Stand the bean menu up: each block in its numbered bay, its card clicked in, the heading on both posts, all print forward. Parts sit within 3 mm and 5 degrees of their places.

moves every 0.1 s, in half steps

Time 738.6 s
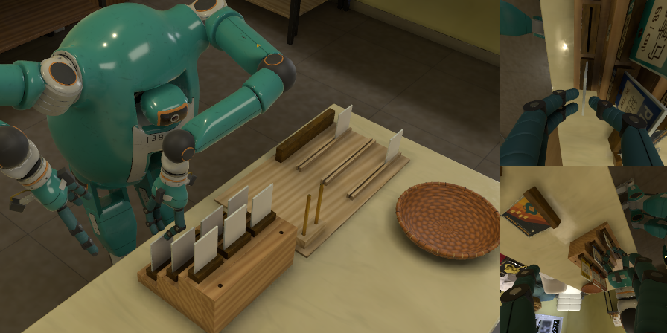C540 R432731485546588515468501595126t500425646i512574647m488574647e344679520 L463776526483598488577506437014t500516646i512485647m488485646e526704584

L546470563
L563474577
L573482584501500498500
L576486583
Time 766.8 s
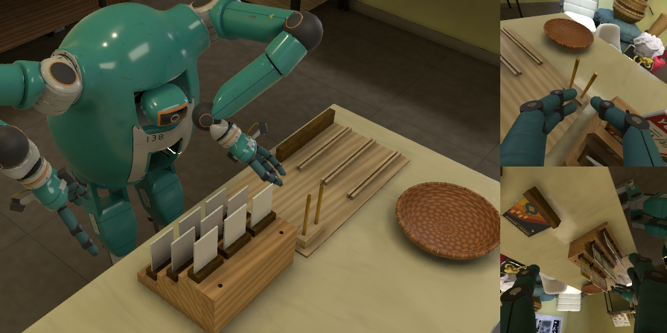C540 R432731485546588515468501595126t500425646i512574647m488574647e344679520 L530767565577561481493478403019t500519646i512482646m488482647e539685599

L531504492506520468500
L530506489506520468500
L530508489506522468500
L528508489506522468500
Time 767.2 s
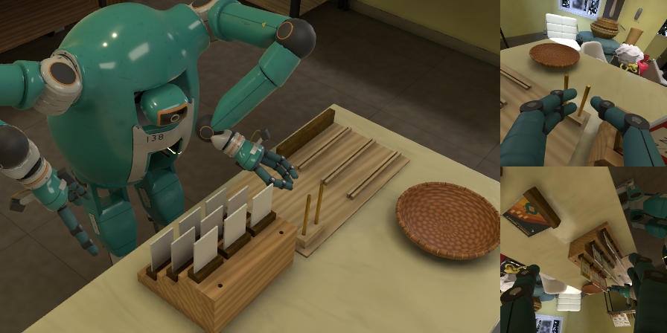C540 R432731485546588515468501595126t500425646i512574647m488574647e344679520 L537768562586542470473487405019t500519646i512482646m488482647e535687594

L528506489506520468500e471514472
L523510488505518470500
L519514490505518473500
L514520493504514480500
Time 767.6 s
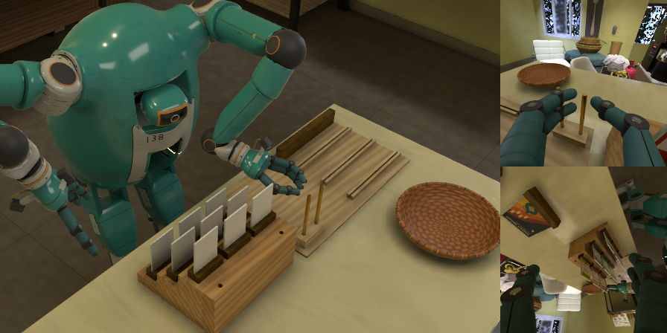C540 R432731485546588515468501595126t500425646i512574647m488574647e344679520 L542770560588525460459498409019t500519646i512482646m488482647e529691589

L510522495502508489500
L504518498500504494500
hold
L500502500
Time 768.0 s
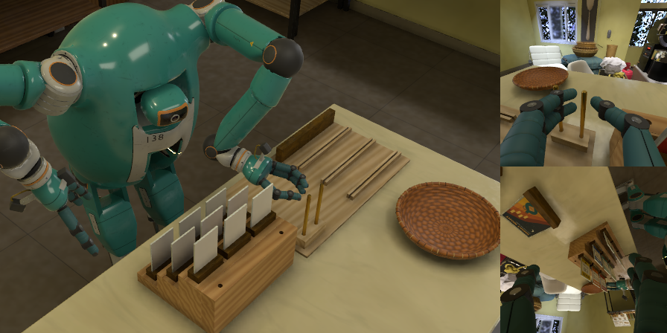C540 R432731485546588515468501595126t500425646i512574647m488574647e344679520 L543773559588522457457500410019t500519646i512482646m488482647e528696587

hold
hold
L511508493
L520514488502500501500
L523516488
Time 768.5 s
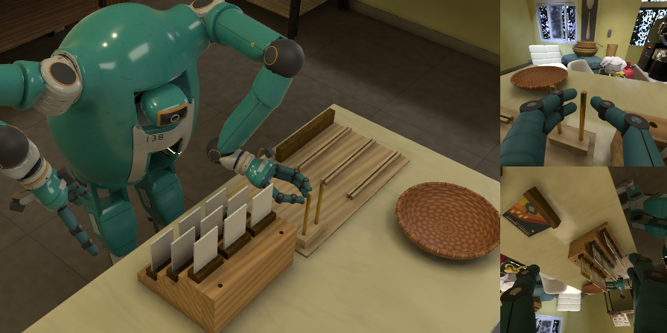C540 R432731485546588515468501595126t500425646i512574647m488574647e344679520 L545775558588522458457500410019t500519646i512482646m488482647e529696587

L518512492t500496500i500504500m500504500
L512510495t500495500i500505500m500505500
L507506498t500495500
Lt500495500i500505500m500505500
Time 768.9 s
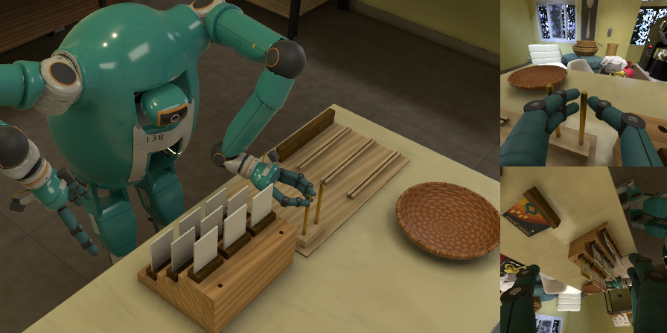C540 R432731485546588515468501595126t500425646i512574647m488574647e344679520 L548777557588522458457500410010t500514646i512487646m488487647e530697588

L501500498t500495500i500505500m500505500
Lt500495500i500505500m500505500
Lt500498499i500501499m500501499
L500498500t500495497i500503498m500503498
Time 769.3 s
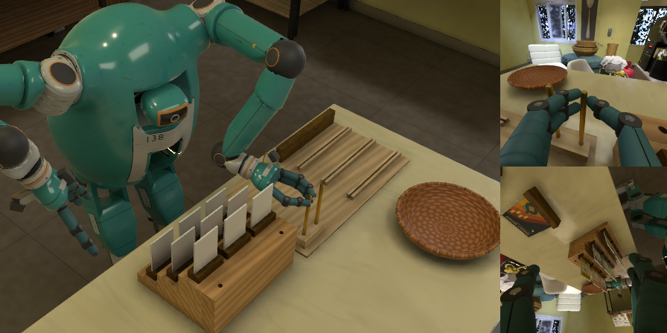C540 R432731485546588515468501595126t500425646i512574647m488574647e344679520 L548777556588522458457500410007t500512646i512488647m488489647e530697588

L500492500t500491495i500506497m500506497
L500482500t500489495i500508497m500508497
L499464502
L497446500i500508497m500508497
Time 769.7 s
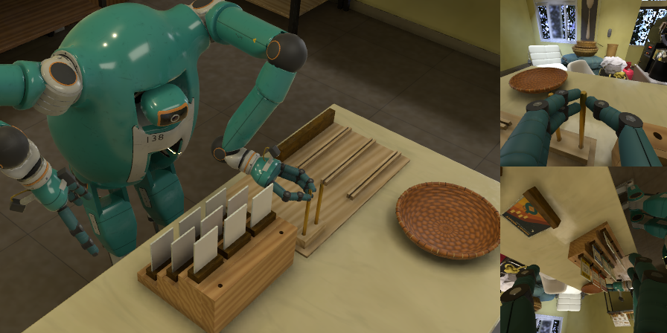C540 R432731485546588515468501595126t500425646i512574647m488574647e344679520 L548771557588522458457500410005t500511645i512489646m488489646e530694589

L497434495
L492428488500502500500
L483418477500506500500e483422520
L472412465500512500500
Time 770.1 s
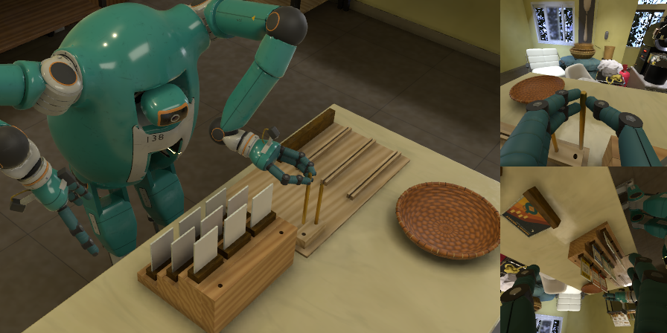C540 R432731485546588515468501595126t500425646i512574647m488574647e344679520 L545755553586522455454500411005t500511645i512489646m488489646e529679593

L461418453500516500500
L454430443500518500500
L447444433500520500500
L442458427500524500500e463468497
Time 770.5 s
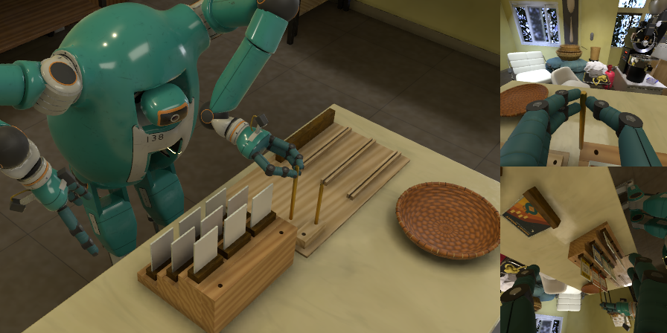C540 R432731485546588515468501595126t500425646i512574647m488574647e344679520 L534741540579523443442500419005t500511645i512489646m488489646e523666596

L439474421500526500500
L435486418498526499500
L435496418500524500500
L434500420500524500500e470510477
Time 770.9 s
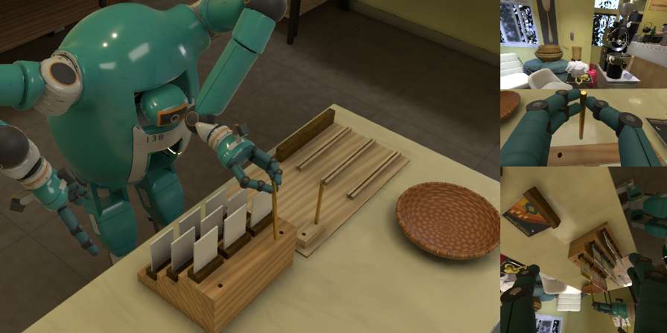C540 R432731485546588515468501595126t500425646i512574647m488574647e344679520 L520738522568523430428500430004t500510645i512489646m488490646e516665592

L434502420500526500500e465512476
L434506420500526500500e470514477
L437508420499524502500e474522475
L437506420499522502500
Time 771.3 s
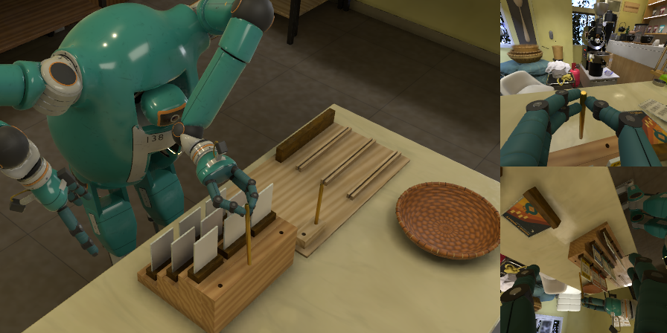C540 R432731485546588515468501595126t500425646i512574647m488574647e344679520 L506739505554522419417500444004t500510645i512489646m488490646e509669587

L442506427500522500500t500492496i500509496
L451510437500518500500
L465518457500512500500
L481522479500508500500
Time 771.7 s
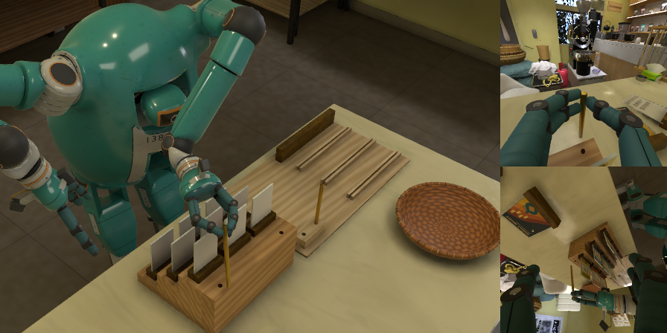C540 R432731485546588515468501595126t500425646i512574647m488574647e344679520 L496742493545523414411500454004t500511645i512489646m488491646e505675582

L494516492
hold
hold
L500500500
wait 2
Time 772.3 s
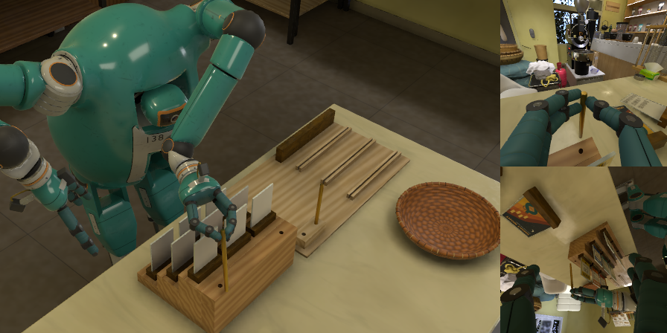C540 R432731485546588515468501595126t500425646i512574647m488574647e344679520 L496744492544523413411500455004t500511645i512489646m488491646e505677581

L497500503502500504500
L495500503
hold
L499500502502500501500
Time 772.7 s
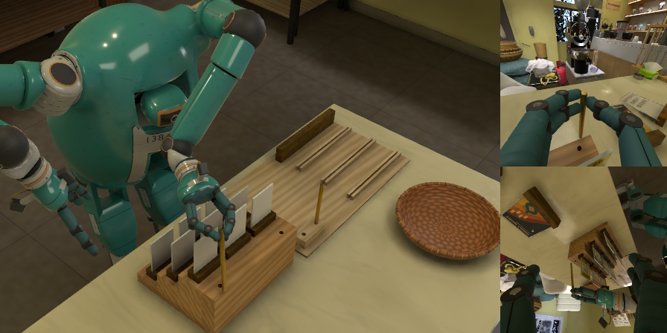C540 R432731485546588515468501595126t500425646i512574647m488574647e344680520 L495744493544524413411499455004t500511645i512489646m488491646e505676582

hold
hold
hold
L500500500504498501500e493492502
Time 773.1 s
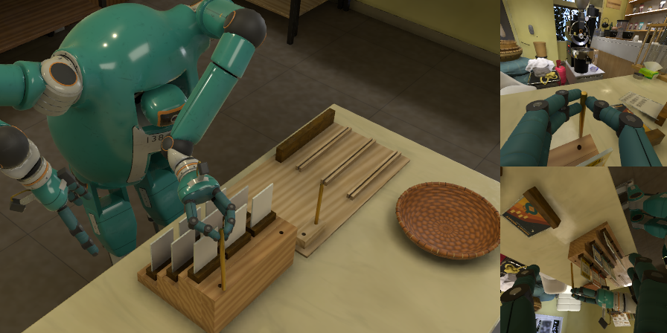C540 R432731485546588515468501595126t500425646i512574647m488574647e344680520 L495744493544525414411499455004t500511645i512489646m488491646e505676582

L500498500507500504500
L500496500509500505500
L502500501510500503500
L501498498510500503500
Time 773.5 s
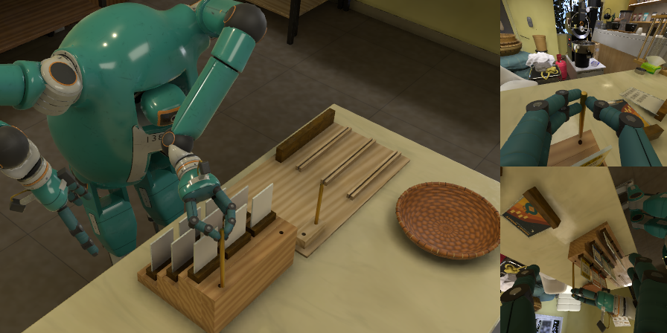C540 R432731485546588515468501595126t500425646i512574647m488574647e344679520 L495744493543532416411499454004t500511645i512489646m488491646e505673583

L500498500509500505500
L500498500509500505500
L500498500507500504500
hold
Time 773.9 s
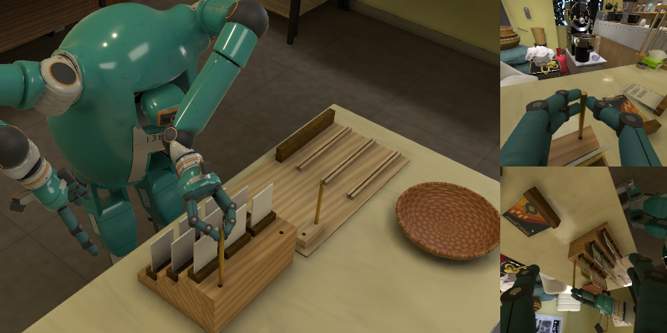C540 R432731485546588515468501595126t500425646i512574647m488574647e344679520 L495744493542538418411499454004t500511645i512489646m488491646e506672584

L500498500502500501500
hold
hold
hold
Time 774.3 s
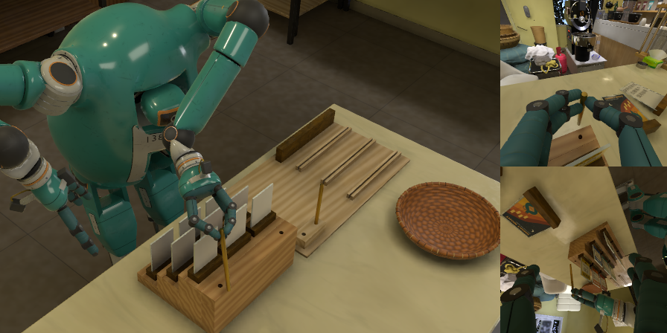C540 R432731485546588515468501595126t500425646i512574647m488574647e344679520 L495743493542539418411499454002t500510644i512490646m488492645e506671584

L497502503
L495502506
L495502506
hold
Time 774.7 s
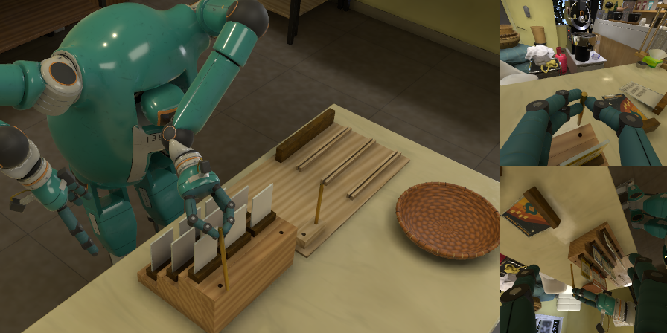C540 R432731485546588515468501595126t500425646i512574647m488574647e344679520 L495744494542539418411499454002t500510644i512490646m488492645e506671584

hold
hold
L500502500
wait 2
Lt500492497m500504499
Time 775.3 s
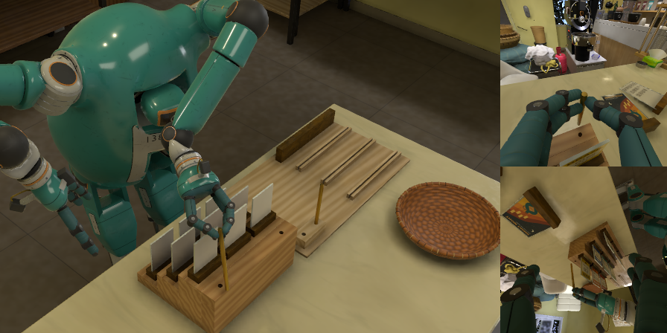C540 R432731485546588515468501595126t500425646i512574647m488574647e344679520 L495744494542539418411499454002t500510644i512490646m488492645e506671584

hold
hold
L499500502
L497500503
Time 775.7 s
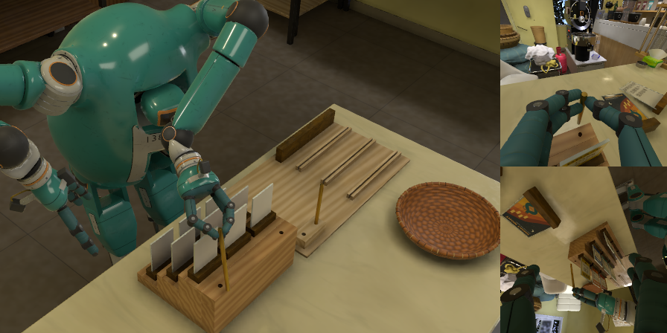C540 R432731485546588515468501595126t500425646i512574647m488574647e344679520 L494744494542539418411499454002t500510645i512490646m488492646e506671584

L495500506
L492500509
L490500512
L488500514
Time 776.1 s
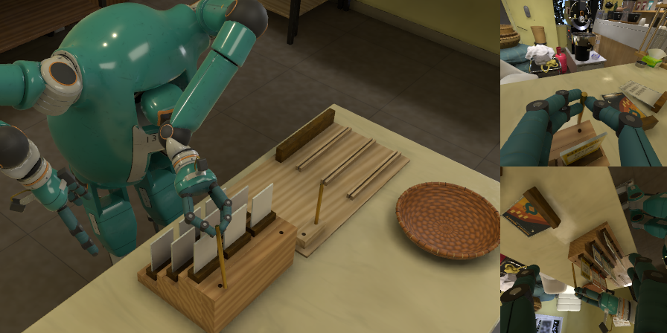C540 R432731485546588515468501595126t500425646i512574647m488574647e344679520 L493744496542539418411499454002t500510645i512490646m488492646e506671584

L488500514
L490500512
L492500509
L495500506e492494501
